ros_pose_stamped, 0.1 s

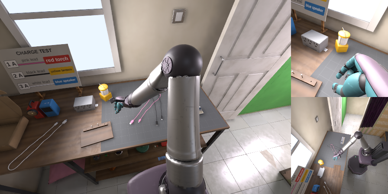R 546 181 145, -4 43 -90, 100 9 0, 4, tips 15 33 124, 16 60 125, 7 44 74, -10 40 66, -21 40 59. Base. Camera 19 133 809, 65 -18 -74, -26 -97 0
pose: {position: {x: 0.5461, y: 0.1810, z: 0.1449}, orientation: {x: -0.658, y: -0.720, z: -0.148, w: 0.162}}
gripper: {position: 0.0040}
thumb: {thumb_x: 0.0152, thumb_y: 0.0330, thumb_z: 0.1243}
index: {index_x: 0.0156, index_y: 0.0604, index_z: 0.1252}
middle: {middle_x: 0.0067, middle_y: 0.0437, middle_z: 0.0739}
ring: {ring_x: -0.0101, ring_y: 0.0399, ring_z: 0.0662}
little: {little_x: -0.0211, little_y: 0.0395, little_z: 0.0592}
base: {forward: 0.0000, left: 0.0000, turn_left: 0.000}

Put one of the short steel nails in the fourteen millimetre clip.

pose: {position: {x: 0.5460, y: 0.2289, z: 0.1441}, orientation: {x: -0.640, y: -0.758, z: -0.082, w: 0.094}}
thumb: {thumb_x: 0.0152, thumb_y: 0.0331, thumb_z: 0.1243}
index: {index_x: 0.0155, index_y: 0.0606, index_z: 0.1252}
middle: {middle_x: 0.0067, middle_y: 0.0436, middle_z: 0.0739}
ring: {ring_x: -0.0102, ring_y: 0.0399, ring_z: 0.0663}
little: {little_x: -0.0215, little_y: 0.0395, little_z: 0.0586}
base: {forward: -0.0001, left: 0.0000, turn_left: 0.000}
